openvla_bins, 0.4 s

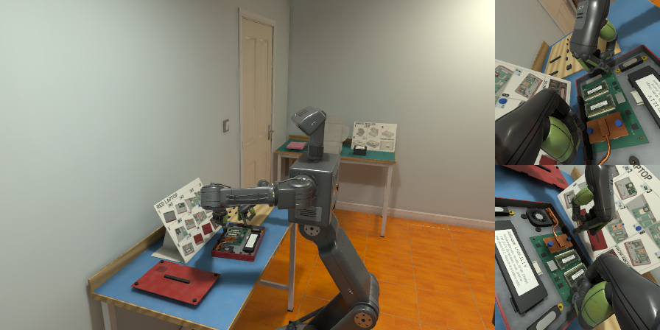R -9 311 1823, 1 96 29, -96 9 -27, 0, tips 21 44 80, 18 47 124, 6 44 74, -10 40 66, -22 39 60. L -119 324 1728, 1 96 28, 2 28 -96, 0, tips 21 -44 80, 17 -47 124, 6 -44 74, -10 -41 66, -22 -38 60. Base. Camera 877, 0 -96 -29

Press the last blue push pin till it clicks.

128 128 127 128 128 128 0 128 128 128 128 128 128 128 128 128 128 128 128 128 128 128 128 128 128 128 128 128 0 128 128 128 128 128 128 128 128 128 128 128 128 128 128 128 128 128 128
